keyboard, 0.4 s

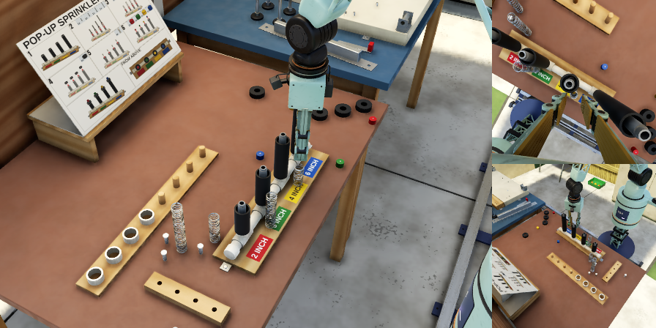R 145 963 1072, 1 100 -1, 9 1 100, 39. Camera 1109, 0 69 72, 100 0 0

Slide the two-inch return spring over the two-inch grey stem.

> f28 q3
